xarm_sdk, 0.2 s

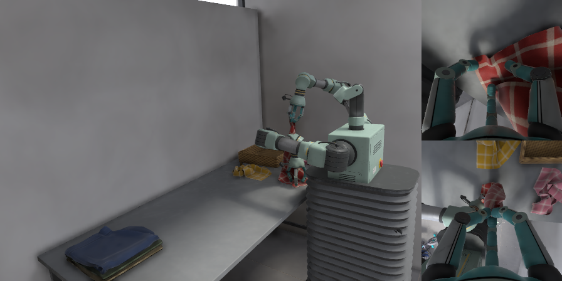R 436 -216 1140, 21 16 -96, -45 -86 -24, 1, tips 0 -9 146, 7 3 145, -7 5 146. L 367 -103 805, 0 0 -100, 99 -15 0, 55, tips 0 35 146, 31 -17 147, -31 -18 147. Base. Camera -368 1459 1492, 64 -73 -24, -76 -64 -8
right.set_servo_cartesian([435.8, -216.5, 1140.4, -166.1, -6.4, -29.5])
right.set_gripper_position(4)
right.move_thumb(0.0, -8.7, 146.4)
right.move_index(6.9, 3.1, 144.5)
right.move_middle(-7.2, 5.2, 146.0)
left.set_servo_cartesian([366.8, -103.4, 805.1, -179.8, 0.0, 81.5])
left.set_gripper_position(328)
left.move_thumb(0.0, 35.1, 146.4)
left.move_index(30.8, -17.4, 146.5)
left.move_middle(-30.7, -18.2, 146.8)
base.move(0.0, 0.0, 0.0)

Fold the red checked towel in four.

right.set_servo_cartesian([435.8, -216.6, 1140.4, -166.1, -6.4, -29.5])
right.set_gripper_position(264)
right.move_thumb(0.0, 23.6, 121.2)
right.move_index(-29.3, -17.1, 108.6)
right.move_middle(29.6, -17.2, 107.4)
left.set_servo_cartesian([367.1, -103.1, 794.8, -179.8, 0.0, 81.5])
left.move_thumb(0.0, 35.0, 146.5)
left.move_index(30.5, -18.0, 146.6)
left.move_middle(-31.4, -18.9, 146.7)
base.move(0.0, -0.1, 0.0)
